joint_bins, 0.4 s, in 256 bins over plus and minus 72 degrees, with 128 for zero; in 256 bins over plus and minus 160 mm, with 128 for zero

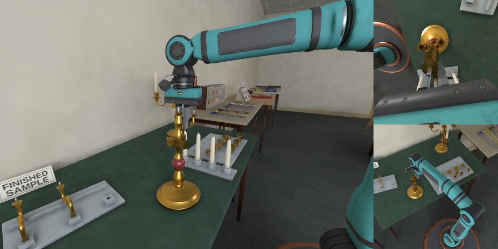R joints -33 -6 103 0 83 92, 511 288 251, 0 -1 -100, 86 51 0, 10. Base. Camera 67 605 411, 77 -58 -28, -60 -80 1

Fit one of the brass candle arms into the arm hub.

128 128 130 128 126 128 1 128 128 128
